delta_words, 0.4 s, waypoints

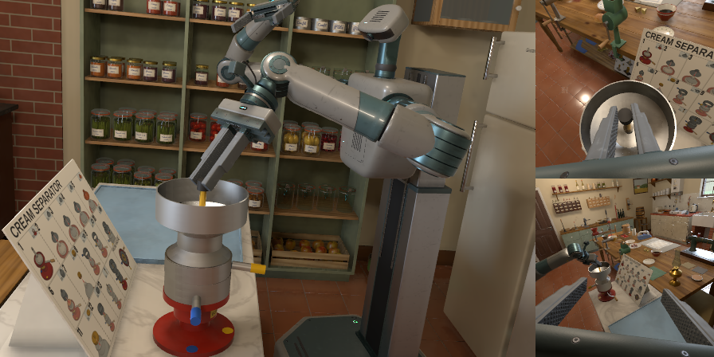R -37 4 1613, -35 33 -88, -86 27 44, 128. L -90 281 917, -47 72 -51, -74 0 67, 23. Base. Camera 601, 3 28 96, 100 -9 0

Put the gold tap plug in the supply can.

R right 0 tipaway 0 L down 1 near 1 tipaway 0 open 17 B500500500
